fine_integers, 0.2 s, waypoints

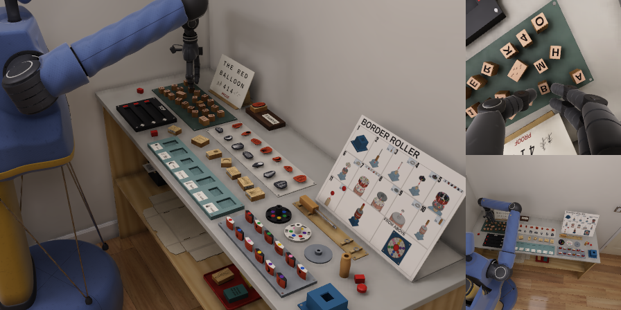R 698 273 51, 0 0 -100, 40 92 0, 24, tips 0 -24 177, 15 23 178, -15 23 178. Base. Camera 147 -1937 1065, 27 81 -52, 95 -32 0
69765,27335,5149,6401,30701,-46,2448,0,-2401,17674,1517,2297,17758,-1517,2297,17758,0,0,0

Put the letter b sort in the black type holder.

69760,27326,4610,6538,30684,-45,2479,0,-2476,17626,1517,2365,17763,-1517,2367,17764,0,-1,1
